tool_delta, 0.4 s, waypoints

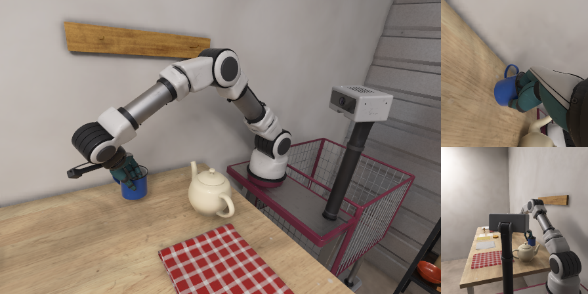R -224 427 609, 39 90 16, -38 0 92, 0, tips 16 37 125, 22 50 125, 4 51 123, -12 57 122. Camera 514, 4 41 91, 99 -11 0

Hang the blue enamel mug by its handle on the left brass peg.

R452502397487545483501t502523491i498488495m500499500r501495498
